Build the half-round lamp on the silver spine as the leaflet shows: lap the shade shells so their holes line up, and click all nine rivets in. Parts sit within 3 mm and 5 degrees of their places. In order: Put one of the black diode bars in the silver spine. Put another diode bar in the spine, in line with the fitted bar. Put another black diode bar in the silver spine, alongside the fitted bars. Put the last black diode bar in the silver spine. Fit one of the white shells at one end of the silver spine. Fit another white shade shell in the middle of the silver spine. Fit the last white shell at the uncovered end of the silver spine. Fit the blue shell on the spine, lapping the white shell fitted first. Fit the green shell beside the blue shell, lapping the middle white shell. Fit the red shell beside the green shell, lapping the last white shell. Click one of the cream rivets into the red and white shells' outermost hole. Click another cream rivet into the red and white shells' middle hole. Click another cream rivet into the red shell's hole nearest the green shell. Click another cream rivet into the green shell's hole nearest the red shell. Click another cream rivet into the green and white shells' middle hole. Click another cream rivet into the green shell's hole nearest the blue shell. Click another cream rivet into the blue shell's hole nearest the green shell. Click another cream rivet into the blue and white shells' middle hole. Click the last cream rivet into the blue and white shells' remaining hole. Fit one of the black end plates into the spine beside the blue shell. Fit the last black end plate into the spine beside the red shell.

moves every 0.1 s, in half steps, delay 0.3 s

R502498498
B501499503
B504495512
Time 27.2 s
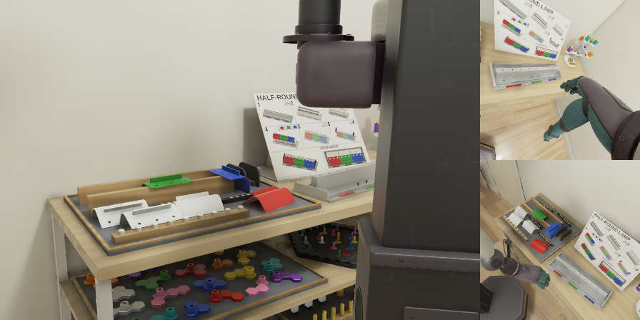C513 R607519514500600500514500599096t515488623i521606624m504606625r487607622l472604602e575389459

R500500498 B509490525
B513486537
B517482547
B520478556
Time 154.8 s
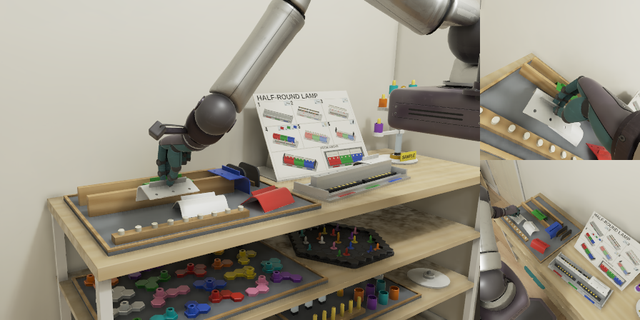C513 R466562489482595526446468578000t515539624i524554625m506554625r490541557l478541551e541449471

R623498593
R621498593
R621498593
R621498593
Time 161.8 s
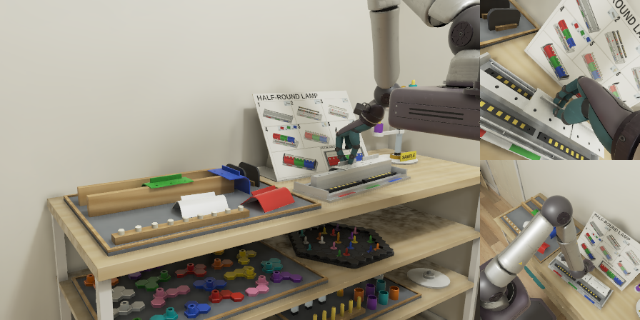C513 R584572582501600499433501574011t515533624i523559625m506559625r490542557l478541552e589437544

Rr500500502l500501503
Rr500500502
Rr500500502
Rm501500500r500500502l501500501
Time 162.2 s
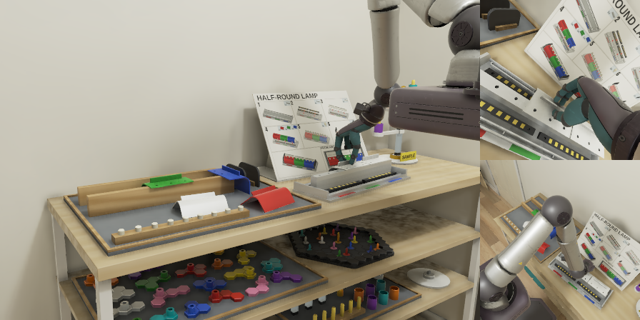C513 R584572582501600499433501574015t515532624i523562626m506562625r490540562l478539556e589436544

Rr500500502
Rr500500502
R500486498l500499501
R500464498
R482454487
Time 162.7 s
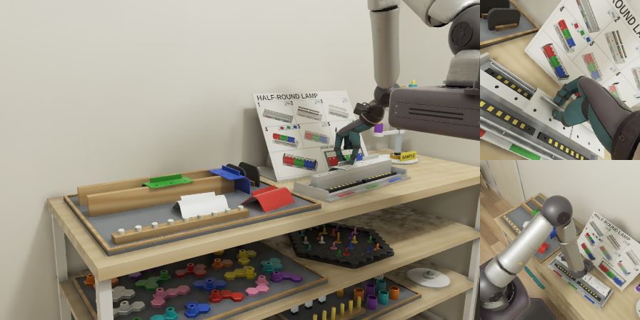C513 R584572582501600499433501574015t515532624i523562626m507562625r490540565l479540559e589436544

R448462466e472464456
R414478445e442476445
R392490433e423486438
R383494428e418492431
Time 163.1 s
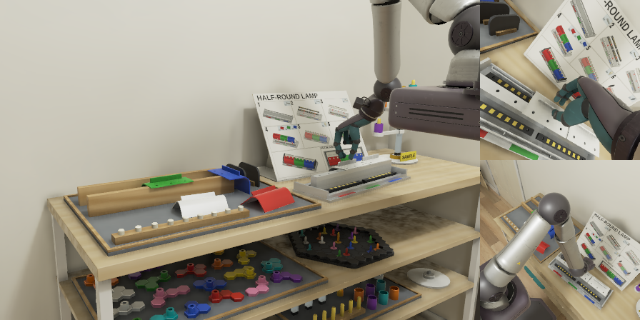C513 R581567581500600499433501574015t515532624i523562626m507562625r490540566l479539559e589431540

R380496425e417496425
R378498423e418500418
R378500423e421502414
R378500423e424504409
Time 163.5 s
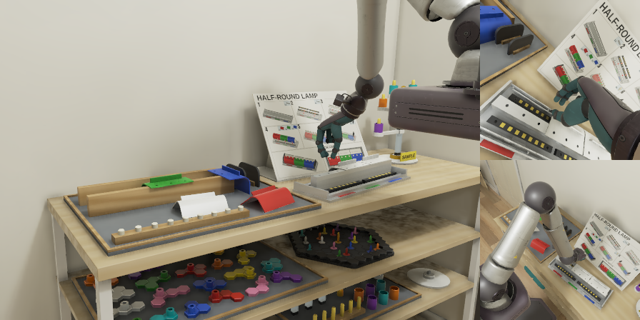C513 R565565572501600499433501574015t515532624i523562626m507562625r490540566l479539559e580429532

R378498423e430506406
R378498423e435508403
R378498423498500500500e441510402
R376500425491504495500e453510412
